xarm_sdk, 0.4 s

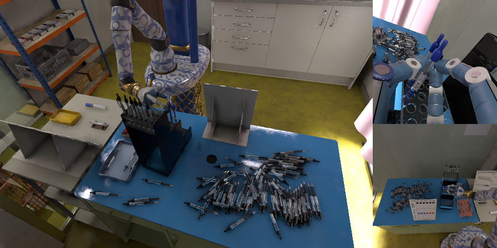R 511 275 271, 29 96 -6, 96 -29 0, 7, tips 0 -18 147, 7 6 147, -6 5 147. Base. Camera 1039 642 858, -60 -33 -73, -41 91 -7
arm.set_servo_cartesian([510.8, 275.4, 270.9, -177.3, -86.7, 70.6])
arm.set_gripper_position(41)
arm.move_thumb(0.0, -17.9, 146.8)
arm.move_index(7.1, 5.6, 146.7)
arm.move_middle(-5.5, 4.8, 146.9)
base.move(0.0, 0.0, 0.0)

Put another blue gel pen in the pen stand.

arm.set_servo_cartesian([510.8, 275.5, 269.1, -177.0, -86.2, 70.3])
arm.set_gripper_position(0)
arm.move_thumb(0.0, -12.7, 144.5)
arm.move_index(2.8, 1.3, 143.1)
arm.move_middle(-1.2, 0.5, 143.3)
base.move(0.0, -0.1, 0.0)
